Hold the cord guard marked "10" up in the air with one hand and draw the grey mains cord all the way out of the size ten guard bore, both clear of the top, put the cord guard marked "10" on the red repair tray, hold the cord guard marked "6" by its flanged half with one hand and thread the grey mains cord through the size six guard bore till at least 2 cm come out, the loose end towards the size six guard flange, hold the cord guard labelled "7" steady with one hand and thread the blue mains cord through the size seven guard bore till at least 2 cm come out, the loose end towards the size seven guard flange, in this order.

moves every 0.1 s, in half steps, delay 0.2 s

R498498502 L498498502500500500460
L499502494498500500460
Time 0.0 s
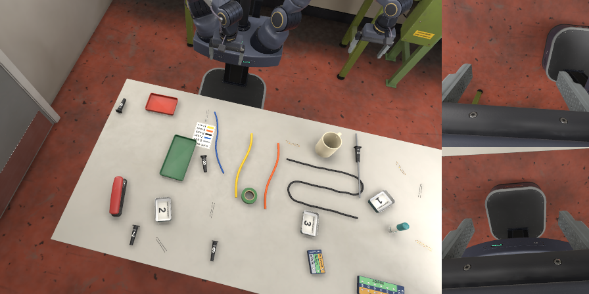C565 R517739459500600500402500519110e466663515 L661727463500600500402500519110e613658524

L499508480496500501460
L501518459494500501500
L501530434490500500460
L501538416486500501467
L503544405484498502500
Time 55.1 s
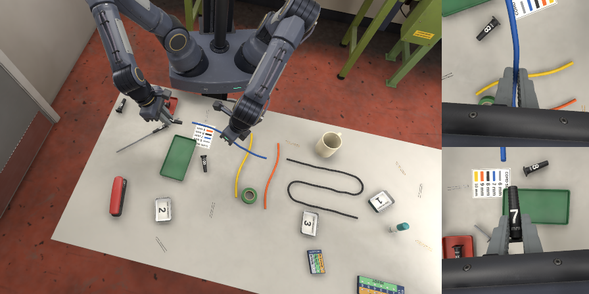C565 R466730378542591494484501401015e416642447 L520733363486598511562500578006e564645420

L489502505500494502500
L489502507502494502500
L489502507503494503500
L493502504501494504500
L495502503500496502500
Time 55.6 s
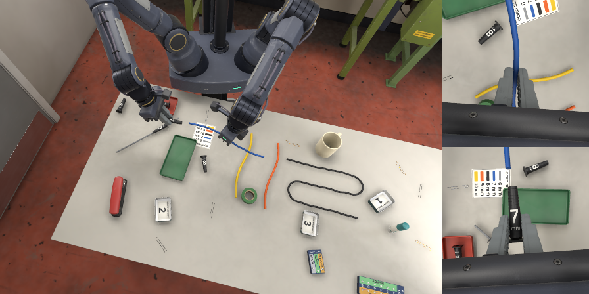C565 R466730378542591494484501401015e416642447 L517734364483598512558500581006e563645419

hold
hold
hold
L491498504
L481498506
L477498507
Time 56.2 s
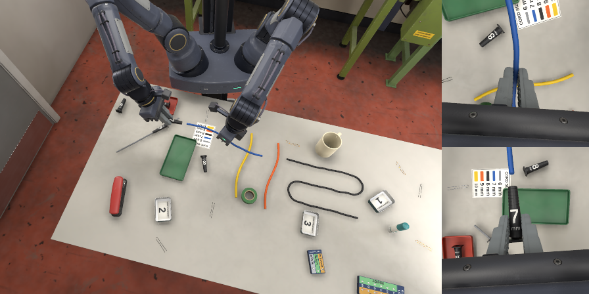C565 R466730378542591494484501401015e416642447 L516735364482598512557500582006e563645419

L479498505
L476496503498500498500
L472494504497500497500
L465490508494500493500
L460488511494496491500
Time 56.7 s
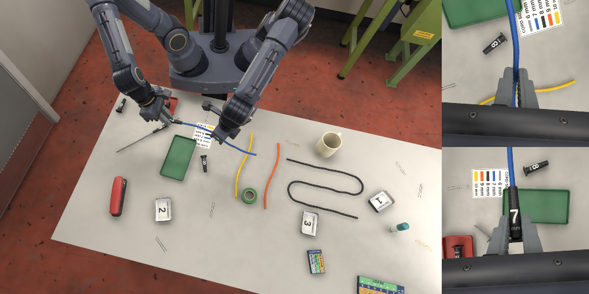C565 R466730378542591494484501401015e416642447 L509734365483598511557500582006e558646419

L455486519493490489500
L452488525494482491500
L451490526494478493500
L449492526497476495500
L446494525499474496500
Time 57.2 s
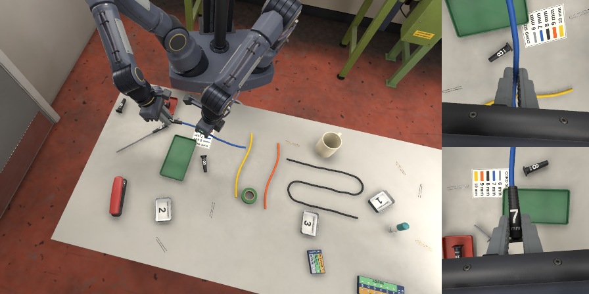C565 R466730378542591494484501401015e416642447 L499732369490599506551500586006e550644422

L448494522500474498500
L457494518500478498500
L466496514500482498500
L483498508500490500500
hold
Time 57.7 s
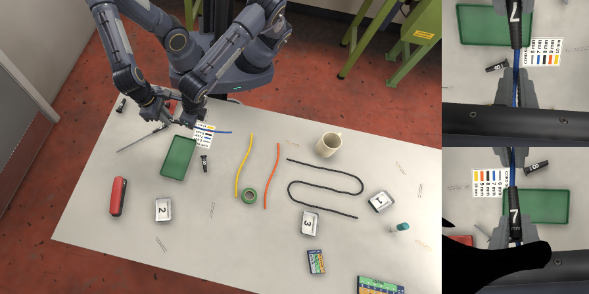C565 R466730378542591494484501401015e416642447 L485730374493600502530500595006e539644426

L502498502
hold
L502498502498500500519
hold
hold
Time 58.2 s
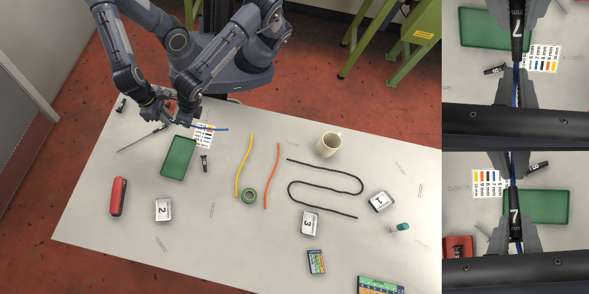C565 R466730378542591494484501401015e415642447 L482730375493600502526500597006e538645427

hold
L503496503
L509486502e497496507
R504500501 L516472500
R508504488498504498500 L531450499500500500500
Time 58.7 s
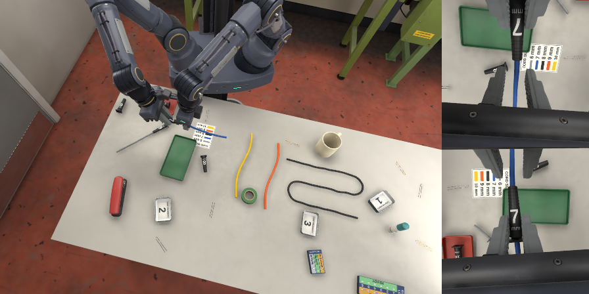C565 R466730378542591494484501401015e416642447 L482730375493600502525500597025e538644427

R512512471498510498500 L550436495
R518522445497518497500 L575446489
R525530420497524495500 L595466486
R531538403496530493500 L601480485
R534542396494532493500 L591484487
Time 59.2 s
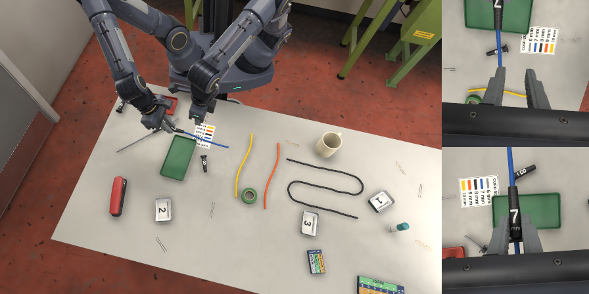C565 R469733369543590488474500403015e413646441 L496717372493600501525501597025e546639431

R533542392494534493500 L570490492
R531540392494534493500 L545494498
R529542393494534493500 L521496501
R530542390494534493500 L509498502
R530542390494536493500 L502498502
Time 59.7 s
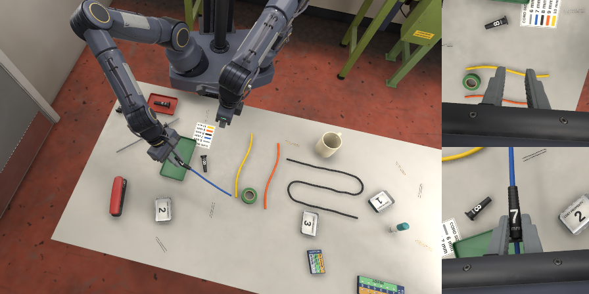C565 R478746337543586472445500416015e417660414 L514715369493600502525500597025e558636433

R530542397495534495500
R527554412498528498500
R522564435500520502500
R517572459503510505500
R514570478506504507500e532554460
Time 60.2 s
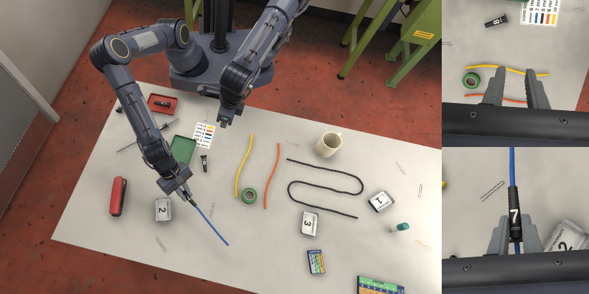C565 R484759314537584460426501433015e428669398 L514714369493600502525500597025e558636433

R509566488508502508500
R508560492510502508500
R507546494508500508500
R504530499506500509515
R502516502505500505500
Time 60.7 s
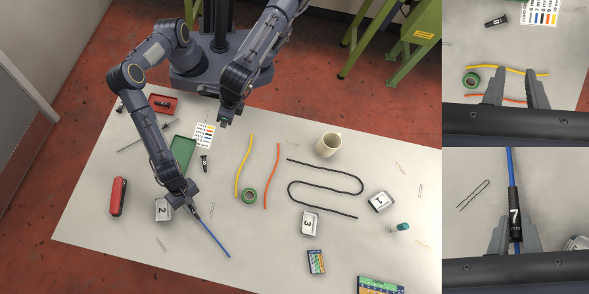C565 R488777308530589466424501435015e438682388 L514714369493600502525500597025e558636433

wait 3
R500498502
hold
hold
R500482502
R500462502
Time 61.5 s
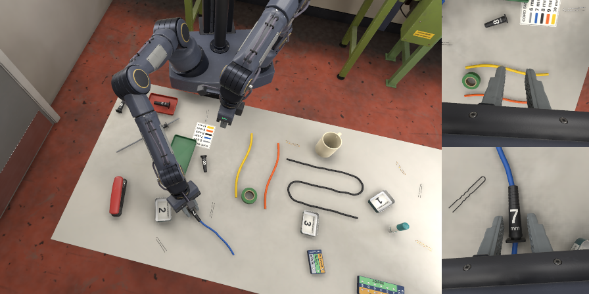C565 R488781308528591468424501435030e441686386 L514714369493600502525500597025e558636433

R499432504
R494412512
R489404517
R486406520
R489428517
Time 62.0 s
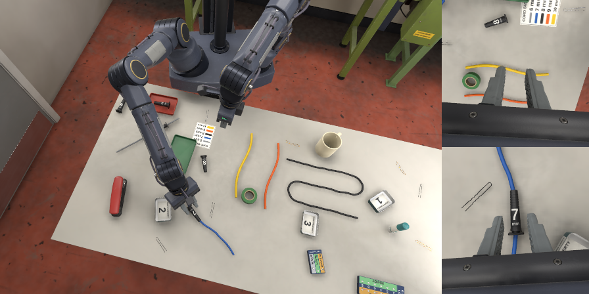C565 R487765309528591468424500435030e439674391 L514714369493600502525500597025e558636433

R494454512
R497478505
R498492502
hold
hold
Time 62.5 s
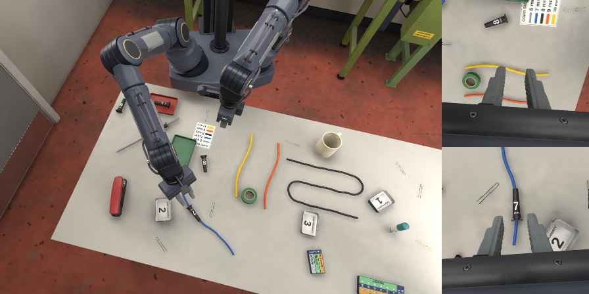C565 R484752312528591468424500435030e437667395 L514714369493600502525500597025e558636433

hold
hold
hold
hold
hold
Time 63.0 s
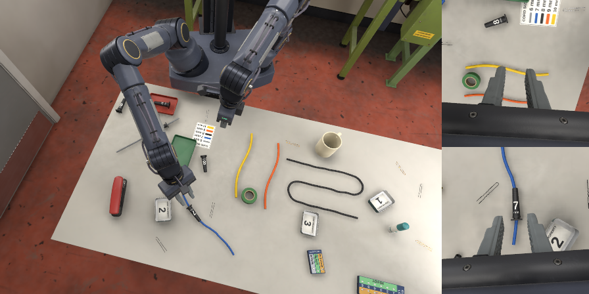C565 R484752312528591468424501435030e437667395 L514714369493600502525500597025e558636433

hold
hold
hold
hold
hold
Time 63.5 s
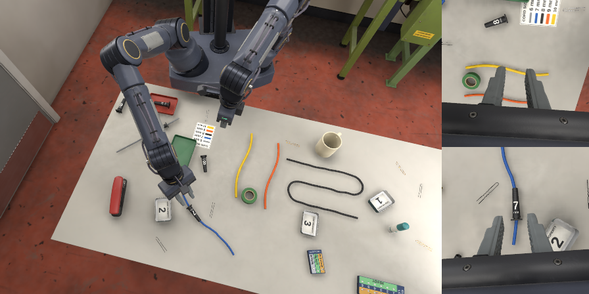C565 R484752312528591468424501435030e437667395 L514714369493600502525500597025e558636433

done
